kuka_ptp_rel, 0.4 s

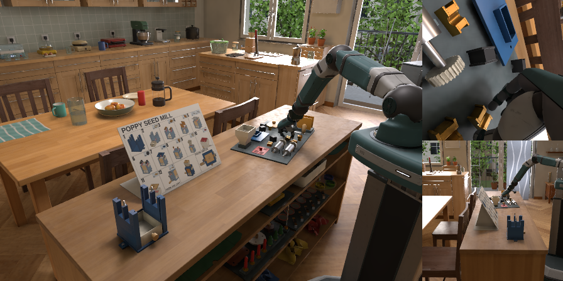R joints 101 71 74 -3 -48, -87 -672 826, -48 -9 -87, 43 -89 -14, 21, tips 15 22 124, 15 73 126, 6 43 74. Torso joints 739. Base. Camera 884 522 1474, -36 -84 -42, -92 39 1

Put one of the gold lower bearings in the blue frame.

PTP_REL {A1 -0.02, A2 -0.06, A3 -0.01, A4 0.16, A5 0.27}
GRIP(12.8)
SET_thumb({thumb_x -0.4, thumb_y 5.4, thumb_z 0.0})
SET_index({index_x -0.2, index_y -5.3, index_z -0.7})
